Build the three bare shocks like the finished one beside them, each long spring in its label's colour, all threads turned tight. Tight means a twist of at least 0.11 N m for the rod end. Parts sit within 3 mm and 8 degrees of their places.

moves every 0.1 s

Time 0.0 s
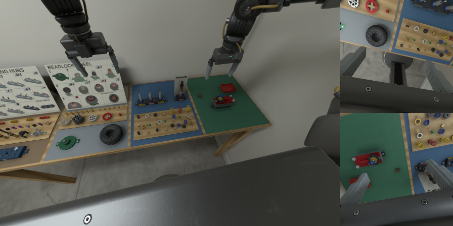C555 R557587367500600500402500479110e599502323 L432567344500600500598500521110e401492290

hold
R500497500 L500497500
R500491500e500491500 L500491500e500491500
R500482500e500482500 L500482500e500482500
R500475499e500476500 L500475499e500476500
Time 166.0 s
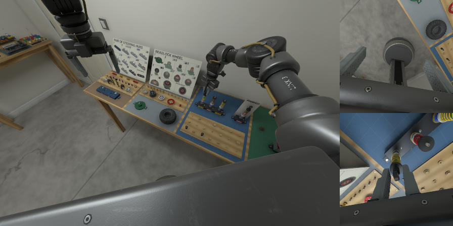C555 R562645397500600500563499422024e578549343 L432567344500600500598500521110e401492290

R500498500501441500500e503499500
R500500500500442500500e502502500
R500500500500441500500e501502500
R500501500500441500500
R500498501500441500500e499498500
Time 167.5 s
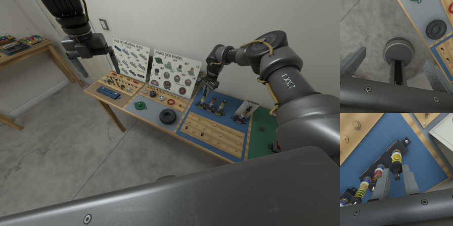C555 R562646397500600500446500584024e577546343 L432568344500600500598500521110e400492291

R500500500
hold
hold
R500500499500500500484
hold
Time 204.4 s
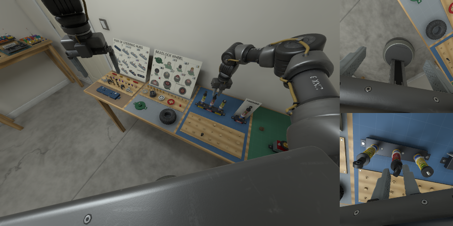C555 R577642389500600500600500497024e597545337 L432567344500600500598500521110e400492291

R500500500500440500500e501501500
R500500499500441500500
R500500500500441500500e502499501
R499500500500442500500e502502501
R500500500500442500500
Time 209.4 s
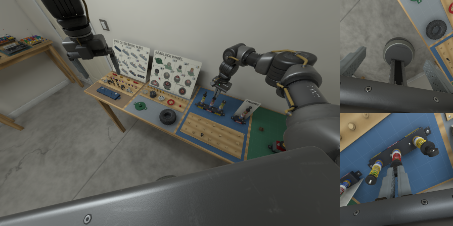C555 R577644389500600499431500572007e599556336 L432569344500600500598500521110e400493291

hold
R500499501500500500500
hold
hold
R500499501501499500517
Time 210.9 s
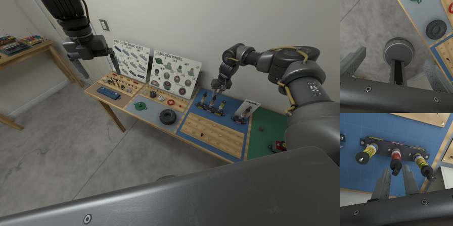C555 R577644389499600500400499493024e598552337 L432569344500600500598500521110e400493291

R500499500500441499500
R500500500500442500500
R500500500500441500500
R500500499500440500500
R500499500500441500500
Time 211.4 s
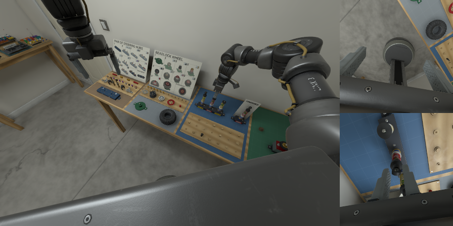C555 R577644389500600500457500410024e597547337 L432569344500600500598500521110e400493291

R500500500500441500500e500496501
R500499500500442500500e501500500
R500500499500442500500e502503499
R500500500500441500500
R500500500500441500500e500501500
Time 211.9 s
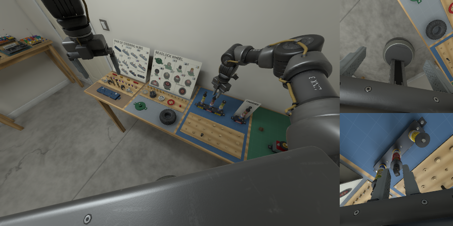C555 R577643389500600500547500412024e597546337 L432569344500600500598500521110e400493291

R500499500500441500500
R500500499500442500500e502500500
R500500500500440500500e501502500
R500500500500442500500
R500500500500441500500e501499501
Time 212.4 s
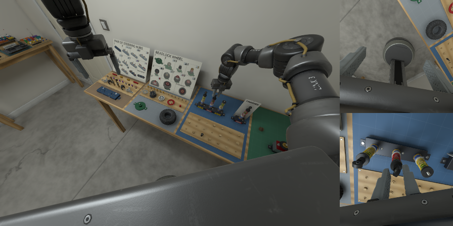C555 R578644389500600500600500507024e596546337 L432569344500600500598500521110e400493291

R500499500500441500500e501501500
R500500499500441500500
R500499500500440500500e501501500
R500499500500441500500
R501501500500441500500e501502500
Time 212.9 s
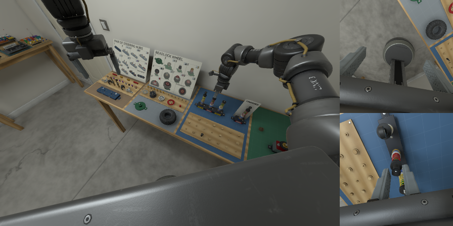C555 R578643389500600500543500590024e597546337 L432569344500600500598500521110e400493291

R499500500500442500500
R500500499500441500500e499497500
R499499500500441500500
R500500500500444500500e492488502
R500499500500464500500
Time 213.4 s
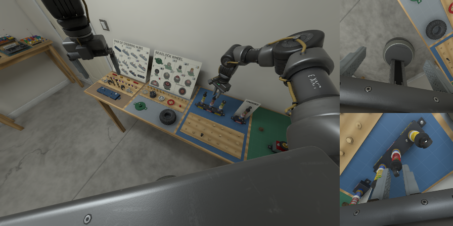C555 R577644389500600500445500584024e595543338 L432569344500600500598500521110e400493291

hold
R500500499500498500500
hold
R500500500500500500476
hold
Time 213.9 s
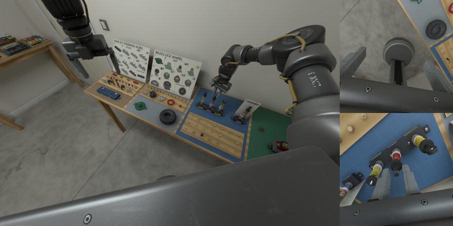C555 R577643389500600500435500576024e594541338 L432569344500600500598500521110e400493291

hold
hold
hold
hold
R500500500500504500500
R500500500500523500500
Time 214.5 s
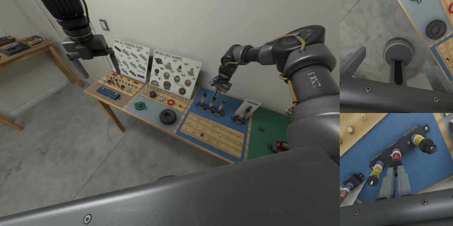C555 R577643389500600500439500579007e594541338 L432569344500600500598500521110e400493291

R499500500500545500500
R499500500500556500500
R499500500500558500500
R499500500500558500500
R499500500501559500500
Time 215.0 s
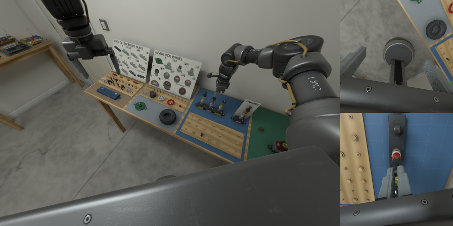C555 R577643389500600500533500595007e596547337 L432569344500600500598500521110e400493291

R499500500501559500500
R499500501500559500500
R499500501500558501500
R499500501501559500500
R500500501501559500500e503504498
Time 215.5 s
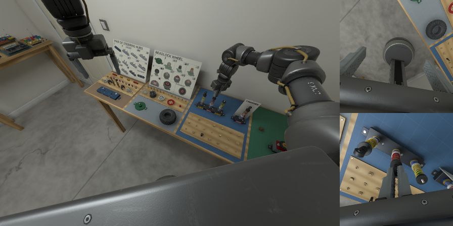C555 R577643389500600500598500519007e598553337 L432569344500600500598500521110e400493291

R500500501501558500500
R500500501501559500500e501498499
R500500501500560500500
R500500501500559500500e499499500
R500500501500559500500e499497500
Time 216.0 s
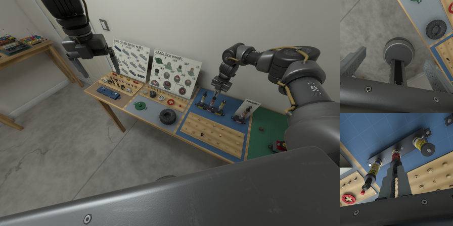C555 R578643389500600500565500424007e598553337 L432568344500600500598500521110e400493291

R500499500500558500500e500496501
R500499500500559500500e501498499
R500499500500559499500e499499499
R500499500500558499500e499501499
R500499500500559500500e500500501
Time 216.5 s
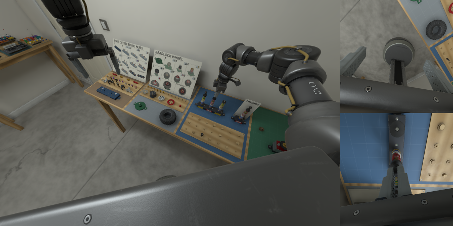C555 R578643389500600500468500405007e598552337 L432568344500600500598500521110e400493291

R500499500500559500500e500499500
R500499500500559500500e500499500
R500499500500559500500e500499501
R500499500500559500500
R500499500500558500500e500499501
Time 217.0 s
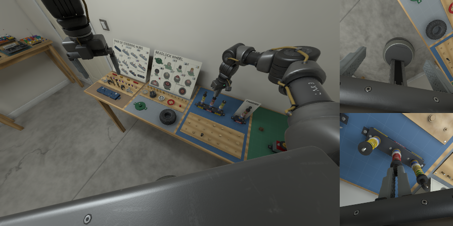C555 R578643389500600500402500481007e599553336 L432569344500600500598500521110e400493291

R499499500500559500500
R499499500500559500500
R499499500500559500500e501507499
R500499500500555500500
R500499500500535500500
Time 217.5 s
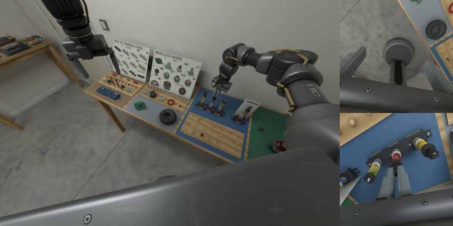C555 R577644389500600500431500572007e599555336 L432569344500600500598500521110e400493291

R500499500500515500500
hold
hold
R499499500500500500517
hold
hold
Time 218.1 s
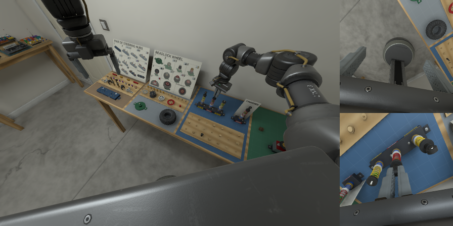C555 R577643389500600500435500576015e599556336 L432569344500600500598500521110e400493291

hold
hold
hold
R501500500500496500500
R501500500500478500500
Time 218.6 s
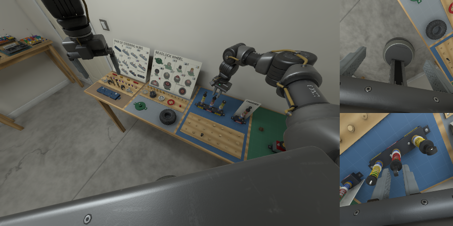C555 R577643389500600500434500575024e599556336 L432569344500600500598500521110e400493291

R500500500500458500500
R499500500500448500500
R499500499500445500500e498489502
R500500499500445500500
R500499500500445500500
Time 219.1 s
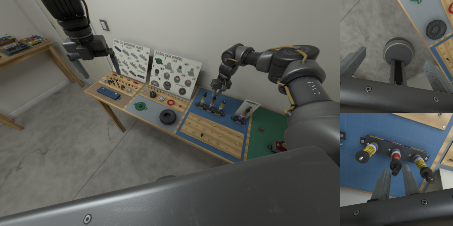C555 R577644389500600500401500489024e598552337 L432569344500600500598500521110e400493291

R501500500500445500500
R500499500500444500500
R500500499500445500500e497488500
R500499500500445500500
R500499500500445500500
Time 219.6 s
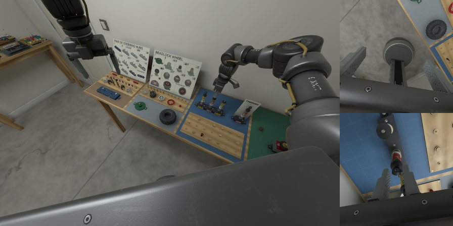C555 R578643389500600500455500411024e597547337 L432569344500600500598500521110e400493291

R500499500500445500500e500496501
R500500500500446500500e501502500
R501501499500446500500e502503499
R500500500500445500500
R500500500500448500500e501499501
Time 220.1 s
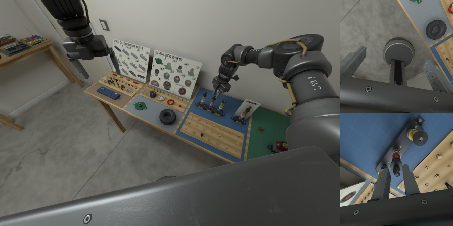C555 R577644389500600500549500413024e596546337 L432569344500600500598500521110e400493291

R499499500500466500500
R500500499500487500500
hold
hold
R500500500500500500476
hold
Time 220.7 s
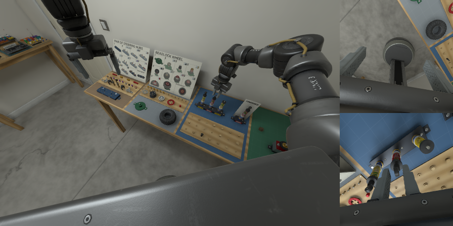C555 R577644389500600500565500424024e596546337 L432569344500600500598500521110e400493291

hold
hold
hold
hold
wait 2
R500500500500504500500
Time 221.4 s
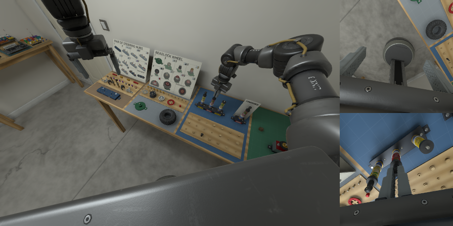C555 R577644389500600500565500424007e596546337 L432569344500600500598500521110e400493291

R500500500500523500500
R500500500500543500500
R500500500500555500500
R500500500500557500500
R499499500500557500500
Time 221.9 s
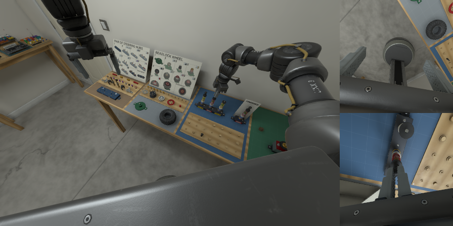C555 R577644389500600500490500400007e598551337 L432569344500600500598500521110e400493291

R499499500500555500500
R499499500500548500500e500503501
R499499500500539500500
R500499500500524500500
Re500498501
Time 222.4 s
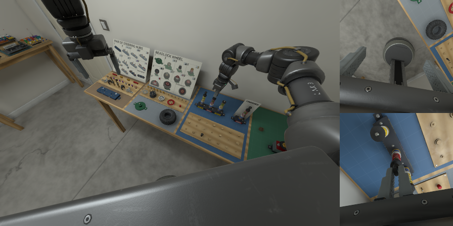C555 R577644389500600499432500426010e598553337 L432569344500600500598500521110e400493291

R500500500
hold
R500500500501501500515
hold
hold
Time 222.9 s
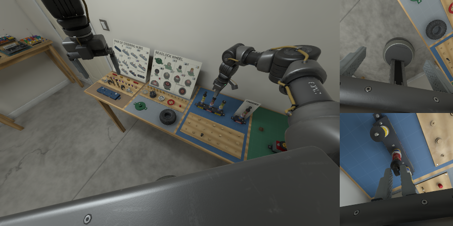C555 R578644389500600500432500427023e598552337 L432569344500600500598500521110e400493291

hold
R500498499499498500500
R500489499500486500500
R498481497500472500500
R494482487500460500500
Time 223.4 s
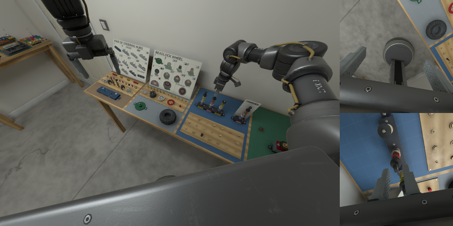C555 R577639388500600500453500412025e599549336 L432569344500600500598500521110e400493291

R489490477500451500500
R487503469500447500500e517489492
R486513467500445500500
R486518466500444500500
R485520466500444500500
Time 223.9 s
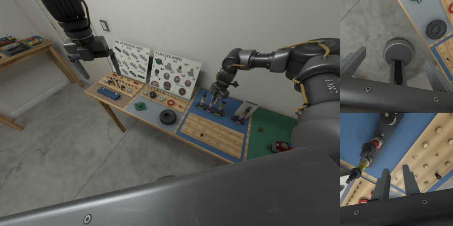C555 R570644373500600501545500411025e606546333 L432570344500600500598500521110e399494291

R485518467500444500500e505501497
R485518467499445500500
R485517467499445500500
R485518466500444500500e502510500
R486519466500444500500e500513501
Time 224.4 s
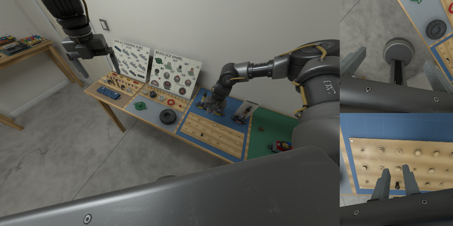C555 R563652355500600501599500489025e608547332 L432568344500600500598500521110e400493291

R486518467500445500500e496511502
R485518466499444500500e497516501
R485517467500445500500
R485519466500445500500
R486519467500448500500
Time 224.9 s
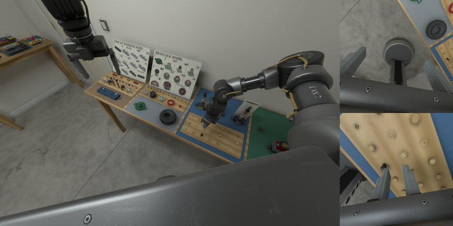C555 R555662338500600501563499577025e605556333 L432569344500600500598500521110e400493291

R487516471499465500500
R490512477
R494507486
R498502495500500501500
hold
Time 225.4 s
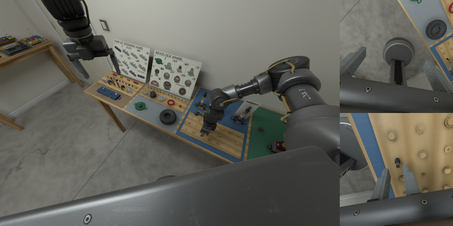C555 R552667330500600500546500589025e601560335 L432569344500600500598500521110e400493291

hold
R500513501500499500500 Le503503498
R500525502
R501528501
R501521502
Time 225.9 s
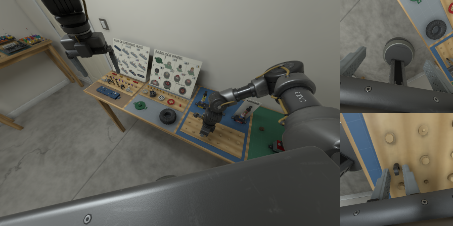C555 R552673330500600500545500589025e601565334 L432567344500600500598500521110e400492290

R500513500
hold
hold
hold
R500500500500500500484
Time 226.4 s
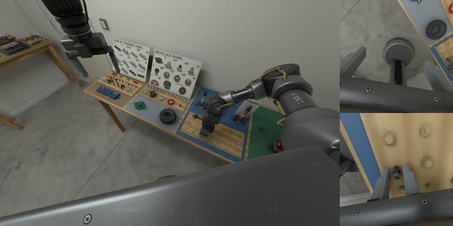C555 R552676331500600500545500589025e600567334 L432567344500600500598500521110e400492291

hold
hold
R500500500500500500495
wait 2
R500497500
R504484504
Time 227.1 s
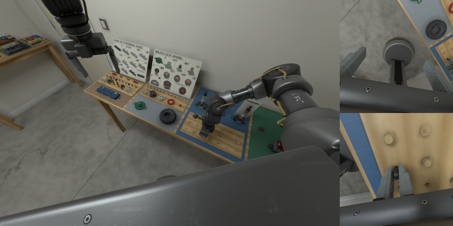C555 R552675331500600500545500589012e600567334 L432567344500600500598500521110e400492291

R509471510
R518466521
R525469530
R530471536500501500500
R531472538e518473491
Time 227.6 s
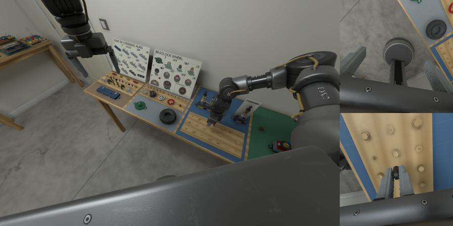C555 R563659344499600500546500589012e610554331 L432567344500600500598500521110e400492291

R531473537e515475492
R530472537500501499500e513481492
R530472537e508483494
R530473535
R530473536500501500500
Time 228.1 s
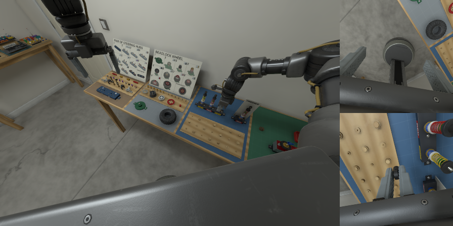C555 R579645363500600500546500589012e616544327 L432568344500600500598500521110e400492291

R530475536
R529480536
R527487534
R522495526e493504505
R515500518e495507504
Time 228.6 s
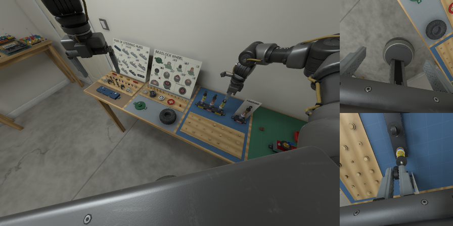C555 R592637379499600500547501588012e614540328 L432567344500600500598500521110e400492291

R508502509
hold
hold
hold
hold
R500500500500501500500
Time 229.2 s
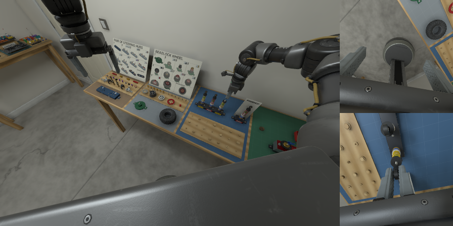C555 R593637381500600500547500588012e613542329 L432567344500600500598500521110e401492291

R499503500
R499508500
R498511501
R498511501
R499509501
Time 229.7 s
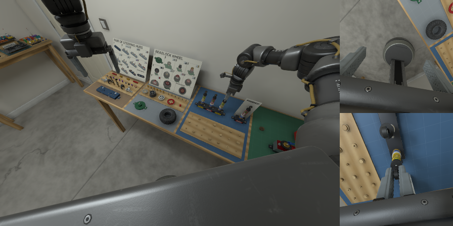C555 R593641381500600500548500588012e611544330 L432567344500600500598500521110e400492291

R500509500
R500507500
R501507499
R502506499
hold
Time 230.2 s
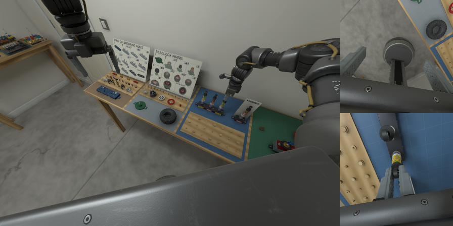C555 R592643382500600501548500588012e612545330 L432567344500600500598500521110e401492291

hold
R503504499500522500500
R503504498500544500500
R502503499500555500500
R501501499499555500500
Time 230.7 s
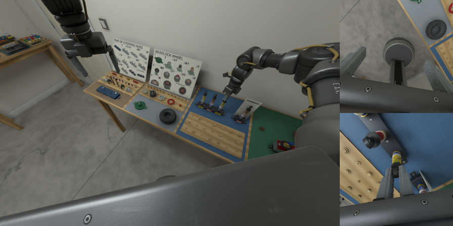C555 R592643382499600501583500555012e613548329 L432567344500600500598500521110e400492290

R501501498499556500500
R500501498499556500500
R499501498499555500500
R499501498499555500500
R499501498500556501500e500501501
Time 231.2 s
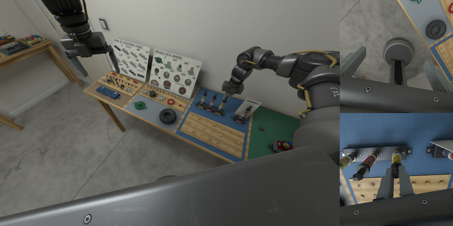C555 R593644382501600501592500461012e613553329 L432567344500600500598500521110e400492291

R498501498500556501500 Le499500501
R498501499500555501500e500498501
R498501499499555501500
R498500500500556501500e499498503
R498500501500556500500
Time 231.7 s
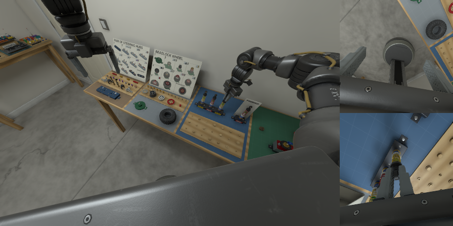C555 R593644381500600500518500402012e613553329 L432567344500600500598500521110e400492291

R498500501500555500500e498498501
R498500501500556500500e498498501
R498500501500556501500
R498500501500555501500e500501501
R498500501501555501500e501499501
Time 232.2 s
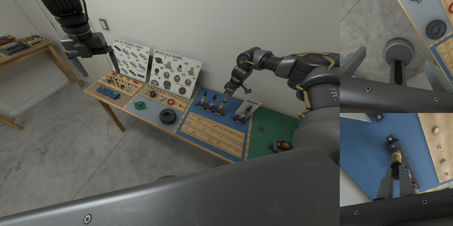C555 R593644381500600499428500431012e613553329 L432567344500600500598500521110e400492291

R498500501501556500500e500496501
R498500501500556500500
R498500501500555500500e499501501
R498500501500555501500
R498500501501555501500
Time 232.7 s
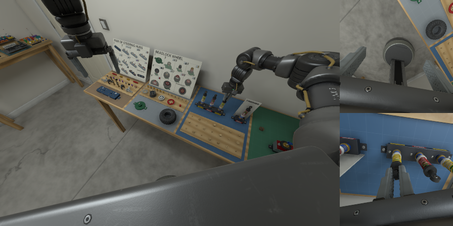C555 R593644381500600499403500523012e613554329 L432567344500600500598500521110e400492291

R498500501501555500500e502506498
R498500501500552500500
R499500501500533501500
R499500501500513501500
hold
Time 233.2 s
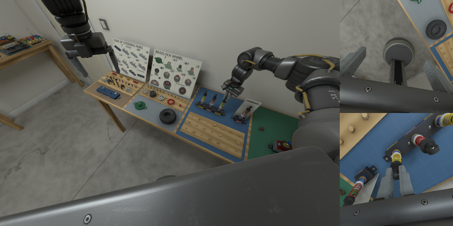C555 R593644381500600499439500579012e613556328 L432567344500600500598500521110e400492291

R499500501501500500500
hold
hold
R499500501500500500513
hold
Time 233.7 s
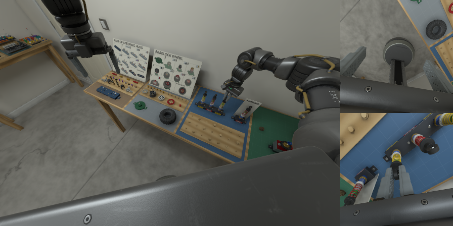C555 R593644381500600500440500580012e613556328 L432567344500600500598500521110e400492291

hold
hold
R500500499500498500500
R500501499500492500500
R500503500500482500500
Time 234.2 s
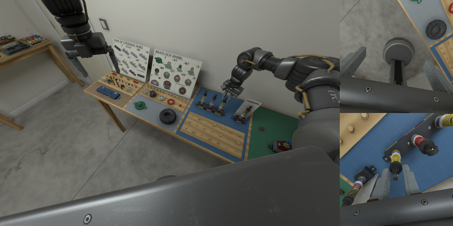C555 R593644381500600500436500577025e613556328 L432567344500600500598500521110e400492291

R500503500500466500500
R500501500500452500500
R499500500500444500500
R499499500500442500500
R500500499500443500500
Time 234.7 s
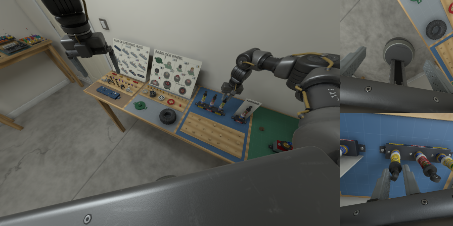C555 R593645381500600500400500506025e613554329 L432567344500600500598500521110e400492291

R500499500500443500500
R500500500500442500500e498490503
R500500500500442500500
R500499500500443500500
R499499500500443500500
